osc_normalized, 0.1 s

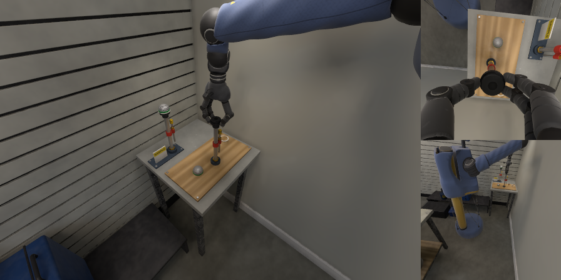R 757 112 1045, 0 0 -100, 47 88 0, 42, tips 0 -31 176, 15 34 178, -15 32 178. Base. Head 11 40. Camera 141 15 1462, 75 15 -65, 20 -98 0

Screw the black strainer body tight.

[-0.005, 0.006, 0.000, 0.011, -0.001, -0.291, 0.65, 0.000, 0.000, 0.000, 0.000, 0.000, 0.000, 0.000, 0.000, 0.000, 0.000, 0.000, 0.000, 0.000, 0.000]
